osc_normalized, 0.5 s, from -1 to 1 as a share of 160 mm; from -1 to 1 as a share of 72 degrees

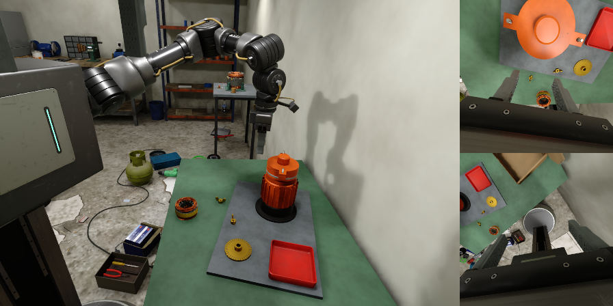R 452 -64 1354, 0 0 -100, 0 -100 0, 110. L 469 494 1037, -1 0 -100, 19 -98 0, 60. Base. Camera 647 -216 1372, -33 83 -45, 92 39 4

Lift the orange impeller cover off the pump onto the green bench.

[0.000, 0.000, 0.000, 0.000, 0.000, 0.000, -1.00, 0.382, 0.080, 0.008, 0.000, 0.000, 0.000, -0.08, 0.000, 0.000, 0.000]
